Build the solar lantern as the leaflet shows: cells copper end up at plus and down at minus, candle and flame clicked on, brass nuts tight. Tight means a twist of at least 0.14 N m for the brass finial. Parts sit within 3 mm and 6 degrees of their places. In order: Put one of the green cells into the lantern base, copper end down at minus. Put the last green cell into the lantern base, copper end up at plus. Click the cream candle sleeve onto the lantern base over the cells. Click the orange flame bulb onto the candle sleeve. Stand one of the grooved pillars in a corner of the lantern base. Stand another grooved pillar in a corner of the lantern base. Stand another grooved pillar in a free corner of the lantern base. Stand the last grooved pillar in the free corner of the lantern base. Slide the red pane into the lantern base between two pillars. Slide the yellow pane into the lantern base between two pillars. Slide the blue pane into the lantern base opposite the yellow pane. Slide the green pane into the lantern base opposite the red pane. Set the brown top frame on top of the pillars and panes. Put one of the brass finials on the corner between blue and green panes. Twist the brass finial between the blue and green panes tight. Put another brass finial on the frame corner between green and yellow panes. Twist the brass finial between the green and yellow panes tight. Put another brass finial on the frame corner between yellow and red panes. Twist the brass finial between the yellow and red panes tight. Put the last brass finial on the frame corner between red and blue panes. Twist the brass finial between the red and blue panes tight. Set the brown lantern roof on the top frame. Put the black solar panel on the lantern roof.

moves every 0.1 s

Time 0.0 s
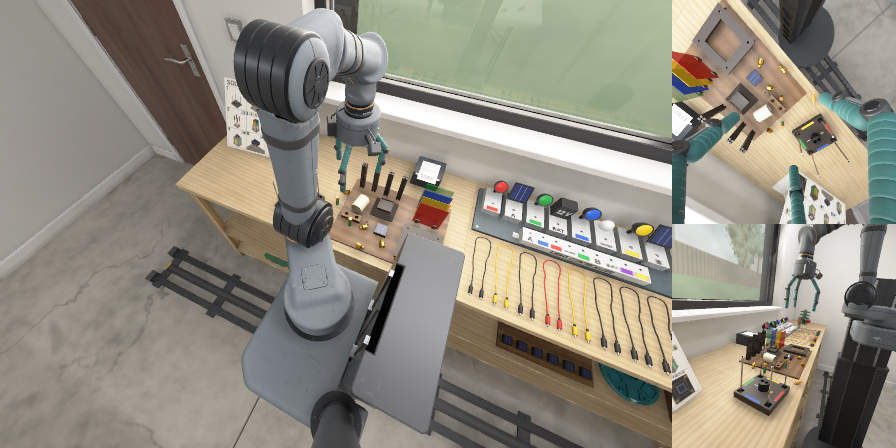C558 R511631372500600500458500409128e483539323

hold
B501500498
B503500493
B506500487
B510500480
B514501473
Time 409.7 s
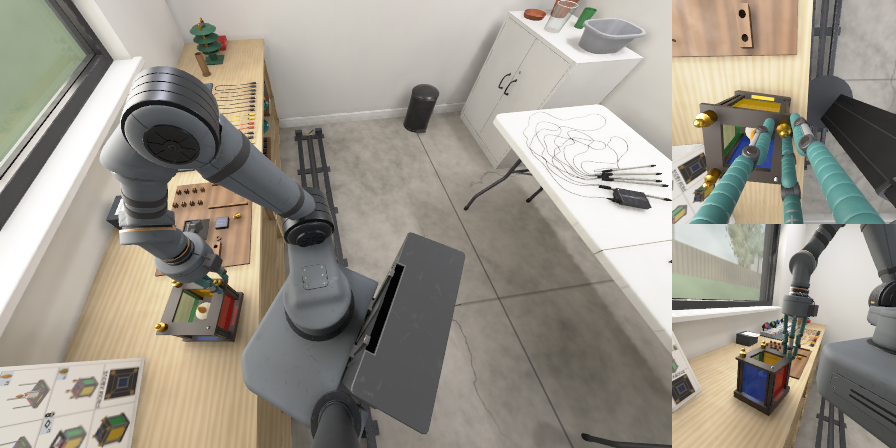C558 R416667302500600499555501583031e451546312

R500500500500466500500
hold
hold
R500500500500500500500
hold
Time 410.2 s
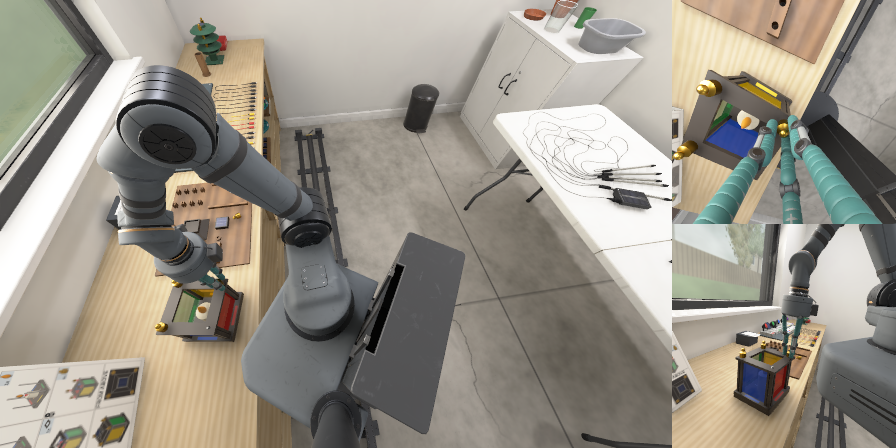C558 R416667302500600499528501596021e450546312

hold
hold
R500500500500504500500
R500500500500524500500
R500500500501546500500
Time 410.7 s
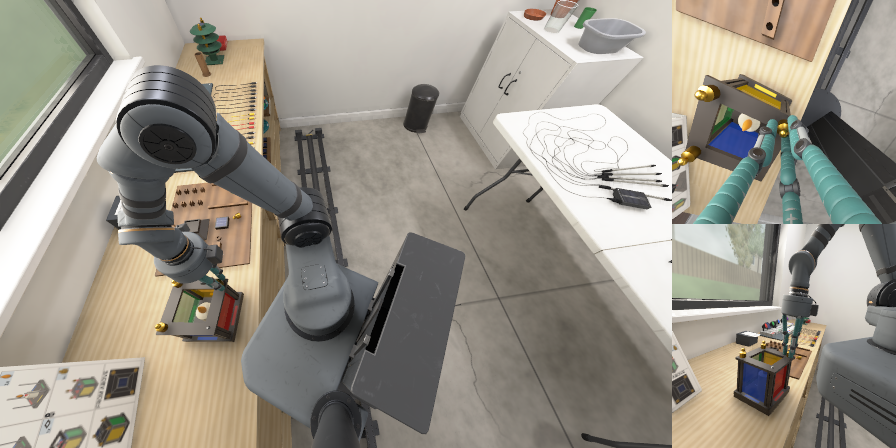C558 R416667302500600499534501594020e450546312

R500500500501556500500e503503499
R500500500501557500500
R500500501501557500500
R500500501501558500500
R500500501501558500500
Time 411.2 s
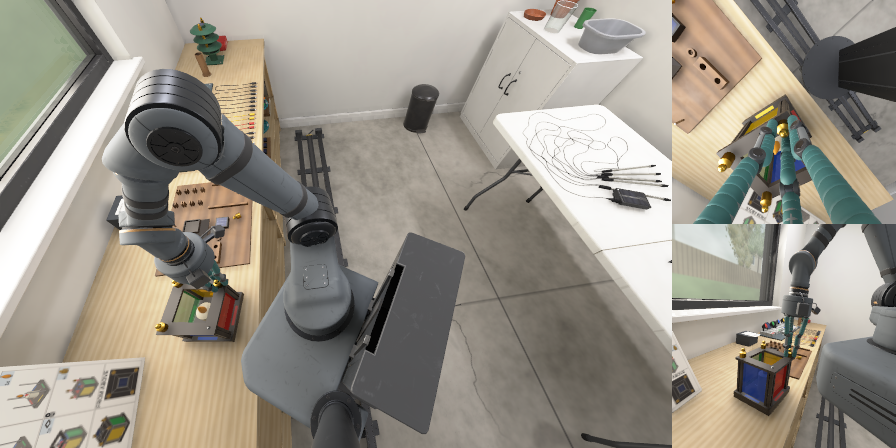C558 R416667302500600499598500517020e452547312

R500500501501558500500e503504499
R500500501501557500500
R500500501501557500500
R500500501501558500500
R500500501501558500500
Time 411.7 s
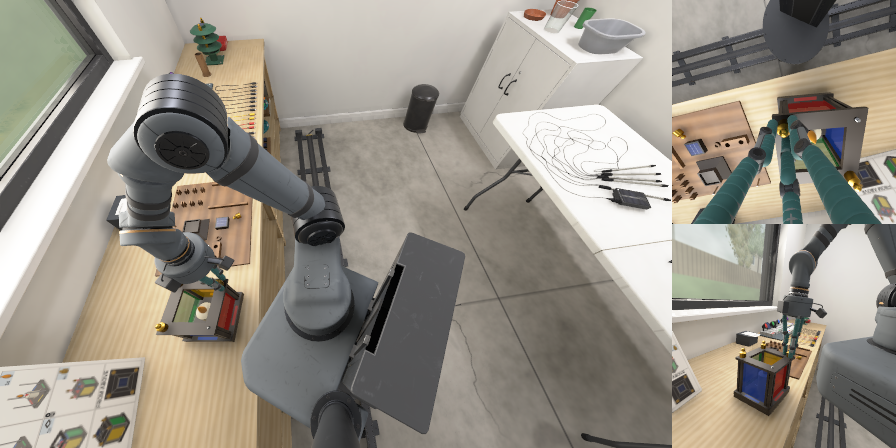C558 R416667302499600500552500415020e453548312

R500500501501558499500
R500500500501558499500
R500500500501557499500e504504499
R500500500501557499500
R500500500500558500500
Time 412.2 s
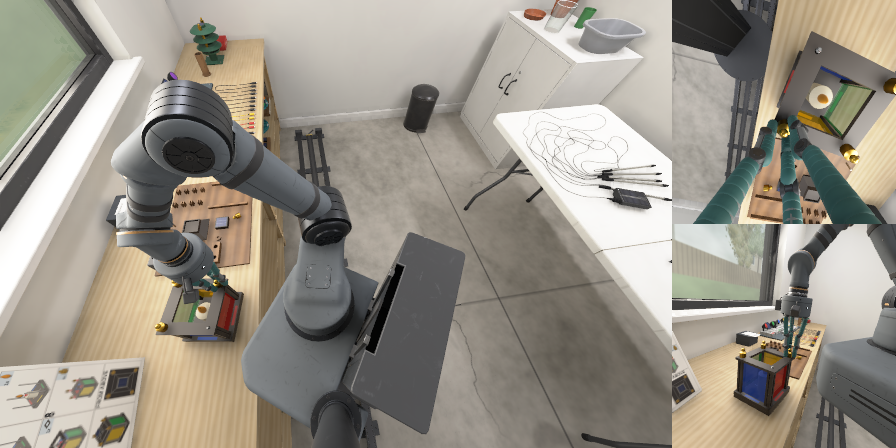C558 R415667302500600501449501414020e454550311

R500500500500558500500
R500500500500558500500
R500500500500558500500
R500500500500557500500e505506499
R500501500500557500500
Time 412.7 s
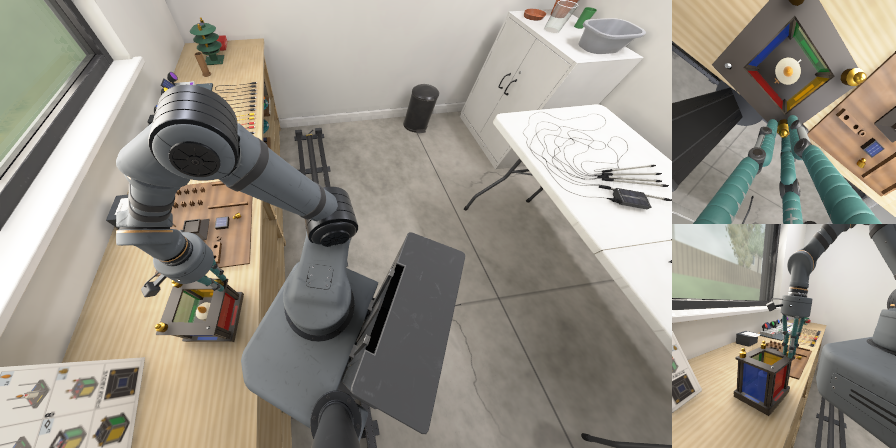C558 R416667302501600500400501506020e456552311

R500501500501558500500
R500501500500559500500
R500501500500560500500
R500501500500557501500
R500501501501538500500
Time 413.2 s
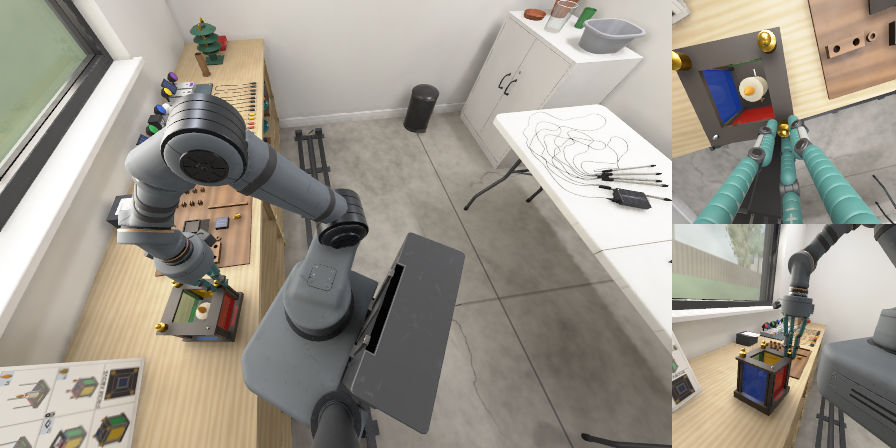C558 R415667302501600499446501584021e458553311

hold
R500501500500504499500
hold
hold
R500501500499501500513
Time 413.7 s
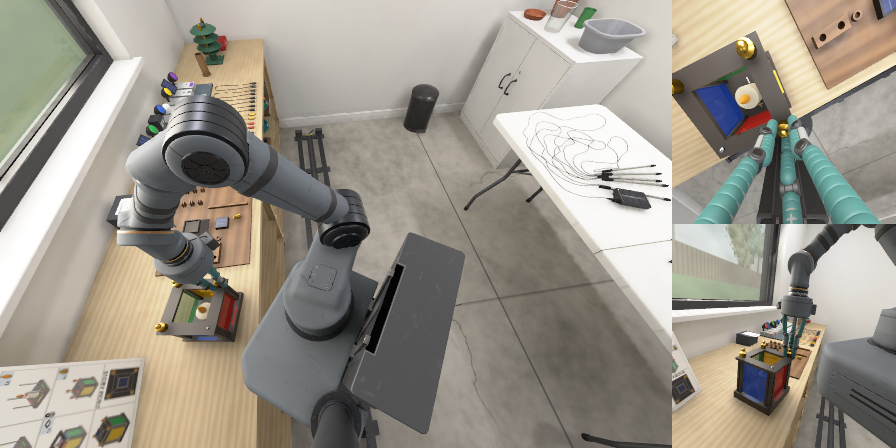C558 R415667302501600500466500594020e458554310

hold
hold
hold
hold
hold
hold
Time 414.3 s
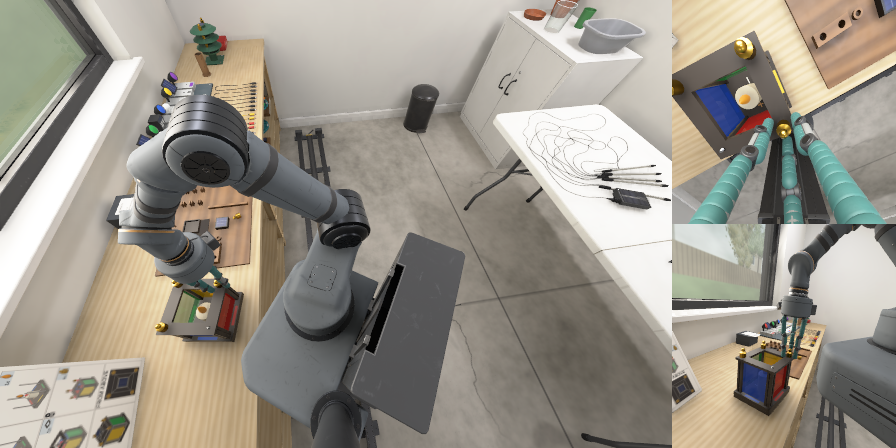C558 R416667302501600499467501594033e458554311

hold
R500492500
R500484500500500500507
R500476501500498500500
R499472503500495500500
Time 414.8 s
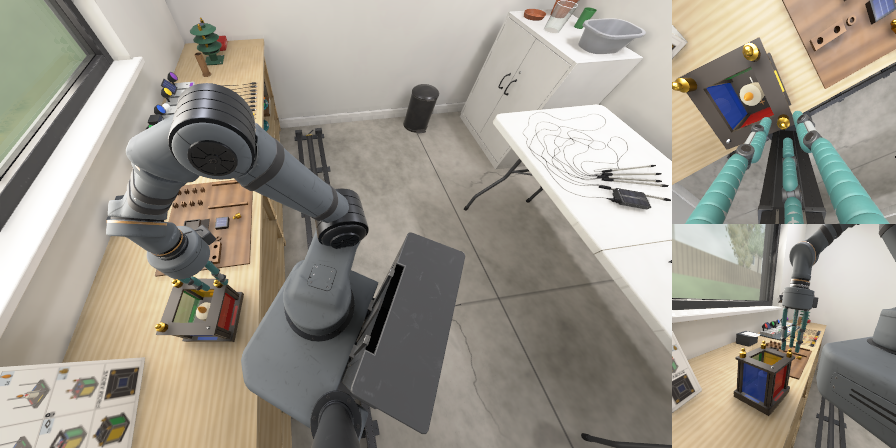C558 R416659302500600499465501594040e461551312

R497479512500489500500
R495490524500482500500
R492504538500474500500
R490516548500468500500
R489524553501466500500e482516522
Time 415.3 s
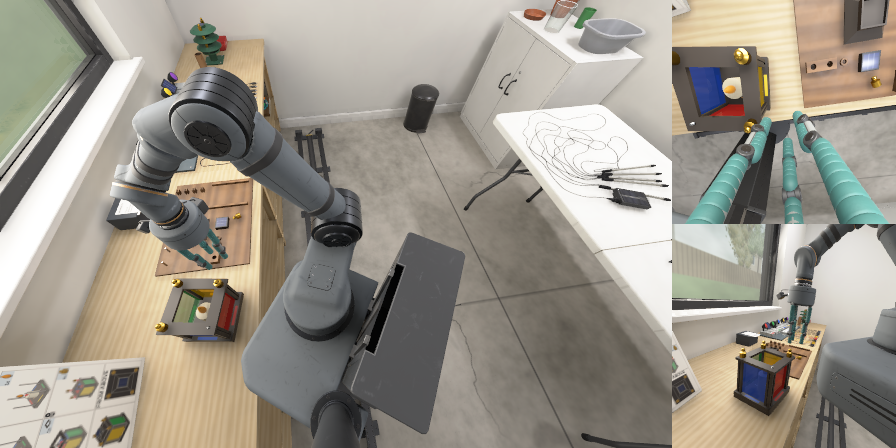C558 R412660320501600499428501569040e460550319

R489526554501464500500
R489528553500464500500
R489529553500464501500
R488530553501464501500
R489530552501464501500
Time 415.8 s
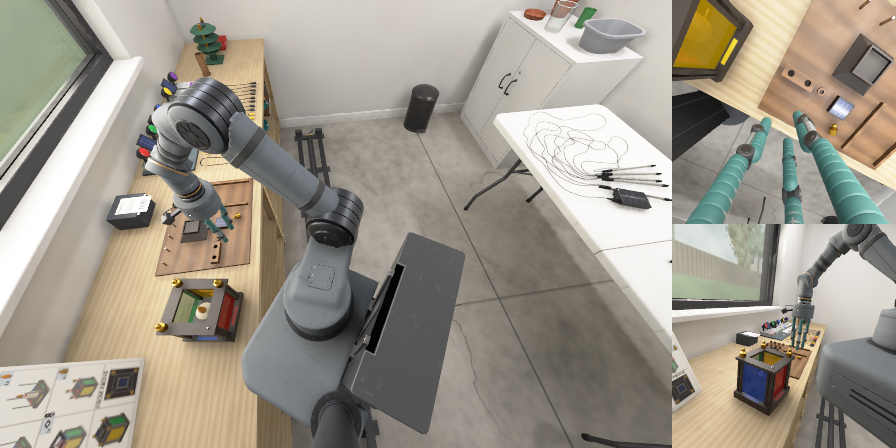C558 R406675349501600499400502509040e448561335

R489530552501463501500
R489529552501464501500
R489526548501467501500
R491522543501471501500
R493515531501478501500
